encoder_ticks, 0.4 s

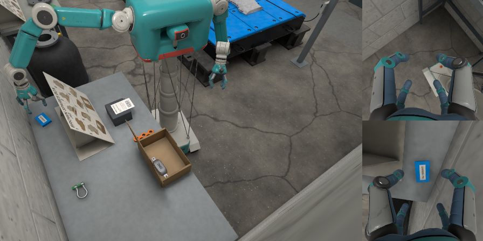R joints 37 112 -109 72 152 -41 46, 100 -800 992, 0 -6 -100, -37 -93 5, 97, tips 0 -55 123, 55 0 123, 0 55 123, -55 0 123. L joints -1 19 -25 141 16 -101 144, 322 175 983, 43 -24 -87, 21 -91 36, 73, tips 0 43 123, 44 0 123, 0 -43 123, -43 0 123. Torso joints 586. Base. Camera 1119 -456 1953, -53 27 -80, 40 91 5
2474,3325,802,2863,3780,1587,2572,97,0,-55,123,55,0,123,0,55,123,-55,0,123,2035,2263,1769,3655,2233,904,3692,73,0,43,123,44,0,123,0,-43,123,-43,0,123,586,0,0,2048

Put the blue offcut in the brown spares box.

2420,3235,773,2803,3904,1636,2489,97,0,-55,123,55,0,123,0,55,123,-55,0,123,2034,2264,1769,3655,2234,905,3692,73,0,44,123,44,0,123,0,-44,124,-44,0,123,586,0,0,2048
